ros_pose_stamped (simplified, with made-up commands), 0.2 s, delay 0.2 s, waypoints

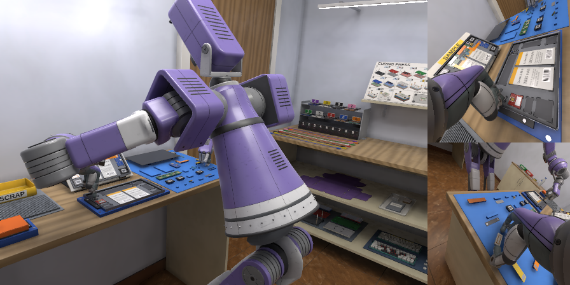R 475 -371 799, -1 0 -100, -48 88 0, 22, tips 16 21 106, 17 73 108, 6 43 74, -10 40 66. L 452 239 833, 0 0 -100, -71 71 0, 0, tips 21 -44 80, 18 -48 125, 7 -43 74, -10 -40 66. Base. Camera -536 728 1316, 64 -72 -25, -74 -67 5
right_pose: {position: {x: 0.4747, y: -0.3709, z: 0.7994}, orientation: {x: 0.246, y: -0.969, z: 0.000, w: 0.003}}
right_gripper: {position: 0.0222}
right_thumb: {thumb_x: 0.0164, thumb_y: 0.0210, thumb_z: 0.1065}
right_index: {index_x: 0.0168, index_y: 0.0731, index_z: 0.1078}
right_middle: {middle_x: 0.0064, middle_y: 0.0433, middle_z: 0.0743}
right_ring: {ring_x: -0.0100, ring_y: 0.0401, ring_z: 0.0656}
left_pose: {position: {x: 0.4524, y: 0.2394, z: 0.8330}, orientation: {x: 0.384, y: -0.923, z: -0.001, w: 0.000}}
left_gripper: {position: 0.0000}
left_thumb: {thumb_x: 0.0209, thumb_y: -0.0440, thumb_z: 0.0803}
left_index: {index_x: 0.0176, index_y: -0.0476, index_z: 0.1245}
left_middle: {middle_x: 0.0066, middle_y: -0.0433, middle_z: 0.0739}
left_ring: {ring_x: -0.0097, ring_y: -0.0399, ring_z: 0.0661}
base: {forward: 0.0000, left: 0.0000, turn_left: 0.000}

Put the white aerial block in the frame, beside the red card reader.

right_pose: {position: {x: 0.4747, y: -0.3712, z: 0.7990}, orientation: {x: 0.246, y: -0.969, z: 0.001, w: 0.003}}
right_gripper: {position: 0.0141}
right_thumb: {thumb_x: 0.0173, thumb_y: 0.0260, thumb_z: 0.1064}
right_index: {index_x: 0.0172, index_y: 0.0661, index_z: 0.1078}
right_middle: {middle_x: 0.0064, middle_y: 0.0433, middle_z: 0.0744}
right_ring: {ring_x: -0.0100, ring_y: 0.0401, ring_z: 0.0657}
left_pose: {position: {x: 0.4525, y: 0.2394, z: 0.8332}, orientation: {x: 0.384, y: -0.923, z: 0.003, w: -0.001}}
left_thumb: {thumb_x: 0.0216, thumb_y: -0.0450, thumb_z: 0.0813}
left_index: {index_x: 0.0168, index_y: -0.0475, index_z: 0.1243}
left_middle: {middle_x: 0.0066, middle_y: -0.0433, middle_z: 0.0738}
left_ring: {ring_x: -0.0094, ring_y: -0.0406, ring_z: 0.0663}
base: {forward: 0.0001, left: 0.0005, turn_left: 0.000}
